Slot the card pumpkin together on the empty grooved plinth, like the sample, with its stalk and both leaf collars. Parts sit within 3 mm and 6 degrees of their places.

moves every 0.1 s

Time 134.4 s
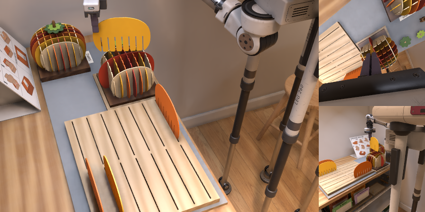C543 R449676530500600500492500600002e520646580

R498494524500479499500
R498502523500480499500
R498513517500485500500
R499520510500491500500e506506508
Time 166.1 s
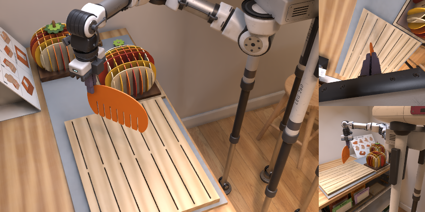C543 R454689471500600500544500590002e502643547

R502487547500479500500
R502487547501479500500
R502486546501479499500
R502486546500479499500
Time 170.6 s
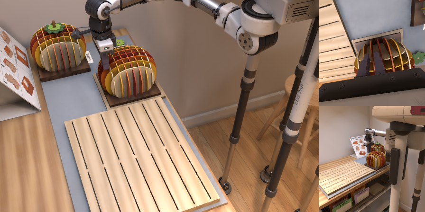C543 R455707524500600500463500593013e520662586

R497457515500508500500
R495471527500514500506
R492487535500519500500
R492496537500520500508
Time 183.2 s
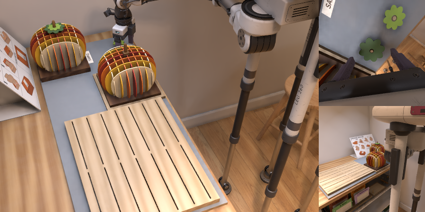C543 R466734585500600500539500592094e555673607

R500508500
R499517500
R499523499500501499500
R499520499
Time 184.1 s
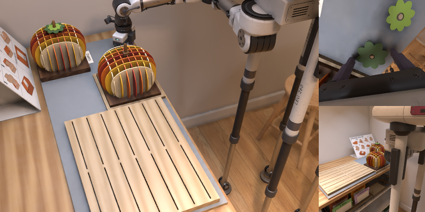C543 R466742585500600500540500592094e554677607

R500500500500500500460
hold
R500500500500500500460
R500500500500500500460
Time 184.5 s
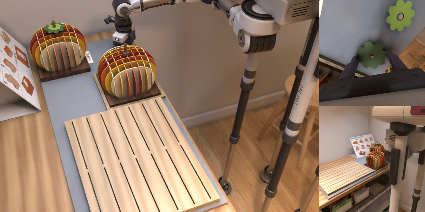C543 R466742585500600500540500592073e554677607

R500500500500500500490
R500500500500500500490
R500500500500500500490
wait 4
R500486500
R500471500
R500454499
R500446497
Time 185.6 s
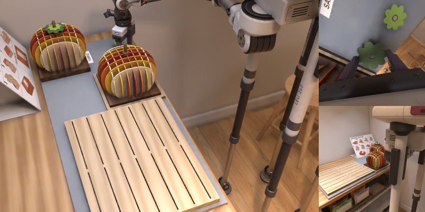C543 R466733585500600500540500592073e554672607

R501441492
R502442486
R503446476
R503451467
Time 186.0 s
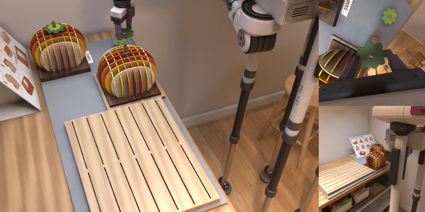C543 R467710580500600500540500592073e554660606

R504458458
R505464453
R506471448
R505475445
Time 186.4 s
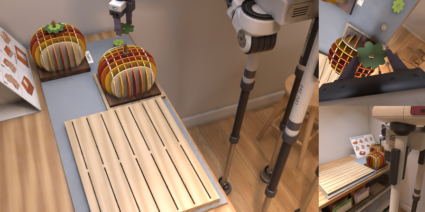C543 R470695562500600500540500592073e549651602

R506480444500499500500
R506486445
R505498457
R503508471
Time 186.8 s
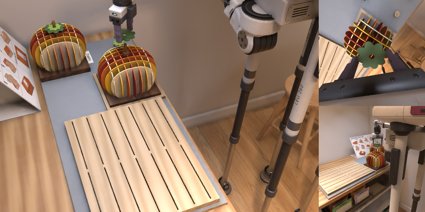C543 R472689541500600501539499592073e541646597

R501510487
R500505495499500501500
hold
hold
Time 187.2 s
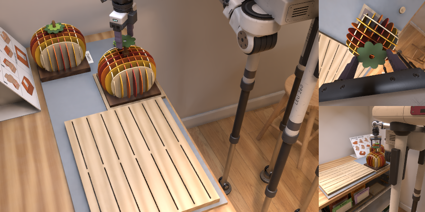C543 R473692537500600500539500592073e540647597

R500500501
R500502501
R501507501
R501511501
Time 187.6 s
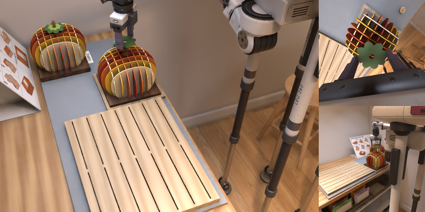C543 R473693537500600500539500592073e540648597

R500514501
R500517500
R500519499
R500518500
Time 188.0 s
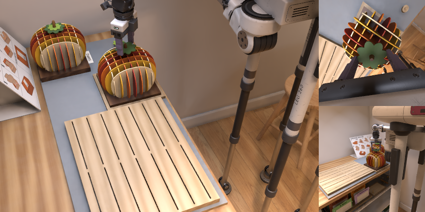C543 R473700538500600500539500592073e540651598

R500514500
R500510500
hold
hold
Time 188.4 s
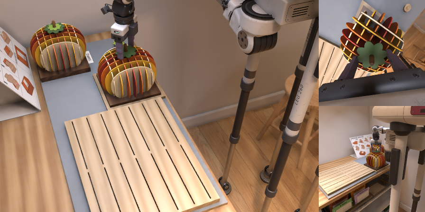C543 R473703538500600500539500592073e540653598

hold
R500500500500500500517
hold
hold
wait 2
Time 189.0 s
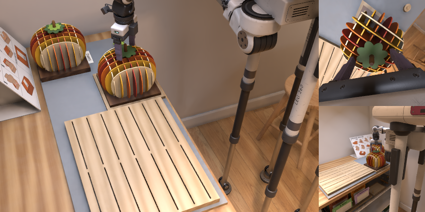C543 R473703538500600500539500592090e540653598

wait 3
R500488501
R499476504500500500497
R497466515
R495467528
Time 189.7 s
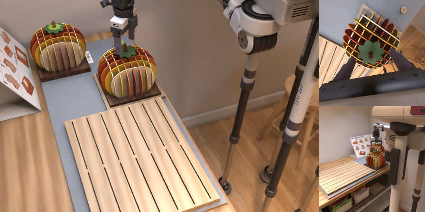C543 R473697539499600500539500592090e541650598

R492481541
R490500549500500499492
R489516553
R489521553501500500497
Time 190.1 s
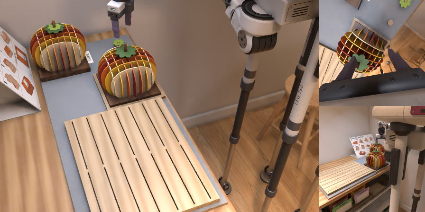C543 R468693558500600499539500592081e546651601

R490522552501500500500
R490521552500500500497
R490522551
R490522551501501500497
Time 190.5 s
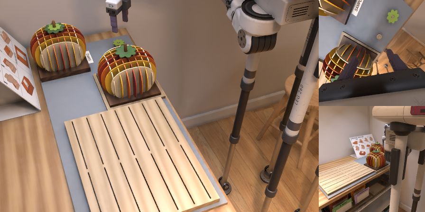C543 R464701578500600499539501592075e550657604

R490524550
R490526549501500500497
R491531546
R492536541
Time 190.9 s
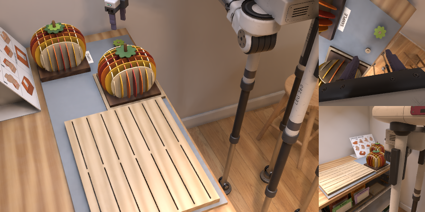C543 R459712598501600500539500592069e549663605

R493543533
R495546525
R497540514
R498531506
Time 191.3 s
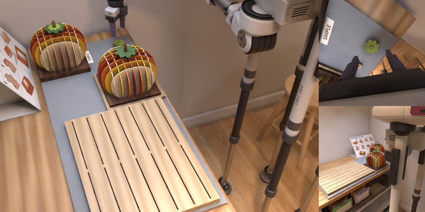C543 R457729609501600500539500592069e547671605

R499517501
hold
hold
hold
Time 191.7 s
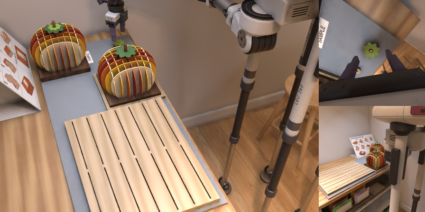C543 R457733609500600500539500592069e547673605

R500508499
R499517499
R499523499499500500500
R499520499
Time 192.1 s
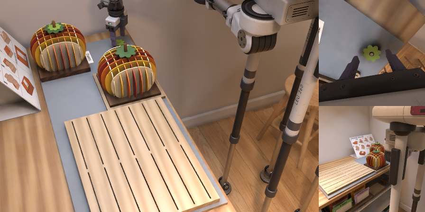C543 R456739609500600500539500592069e547676604

R500513499
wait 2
R500500500500500500460
R500500501500500500460
R500500501500500500460
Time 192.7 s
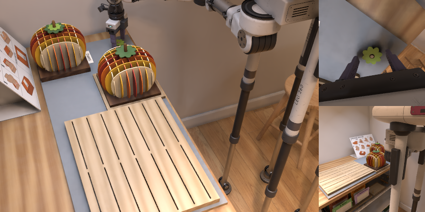C543 R456742609500600500539500592069e547678604

hold
hold
R500500500500500500460
R500500500500500500490
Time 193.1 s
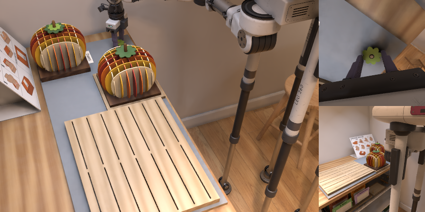C543 R456742609500600500539500592047e547678604

R500500500500500500490
R500500500500500500490
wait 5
R500488500
R500475499
R501460495
R503454488
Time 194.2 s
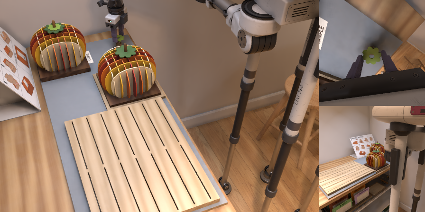C543 R457733608500600500539500592047e547673605

R504453477
R506458468
R508465459500500500500
R510470455
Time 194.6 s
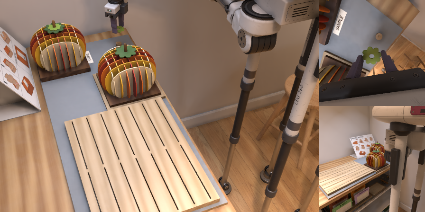C543 R459718599500600500539500592047e549664605

R510473453
R510473452
R509473452
R509473452
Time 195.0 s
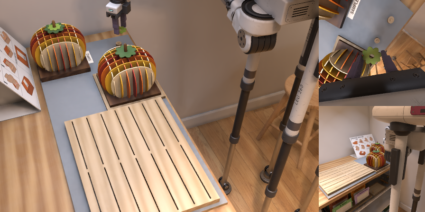C543 R464705578500600500539500592047e550658604

R509474452
R510474452
R510474452500500500500
R510475451
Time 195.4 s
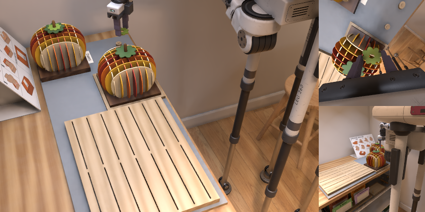C543 R468695558500600500539500592047e547652601

R510479451
R509485452
R507496463
R505506476
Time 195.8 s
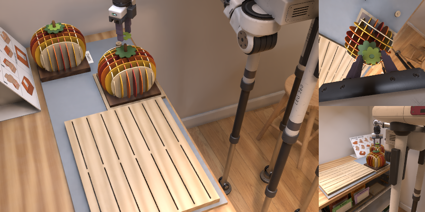C543 R472689542500600501539500592047e541646597

R502508490
R501504497
hold
R500500500
hold
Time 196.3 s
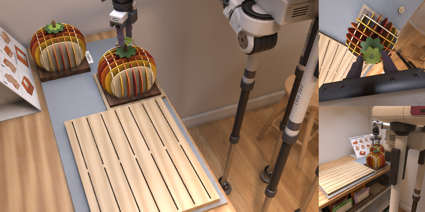C543 R473691537500600500539500592047e540647597

R499504500
R500509500
R500516500
R500520501
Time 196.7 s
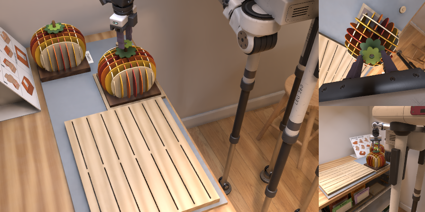C543 R473695538500600500539500592047e540649597

R500521500
R501519500
R500513500
hold
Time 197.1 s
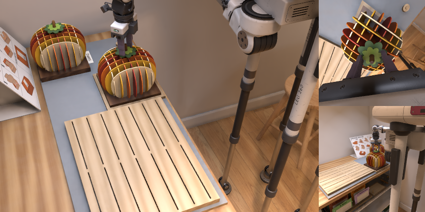C543 R473702538500600500539500592047e540652598

R500501500
hold
hold
R500500500500500500517
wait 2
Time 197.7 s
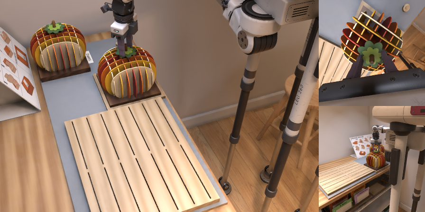C543 R473702538500600500539500592047e540653598

hold
hold
hold
R500498500500500500509
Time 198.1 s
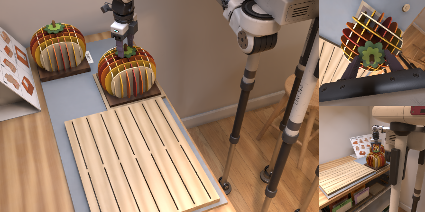C543 R473702538500600500539500592071e540653598

R500488500
R500476500500500500514
R502465501
R506460502500500500511
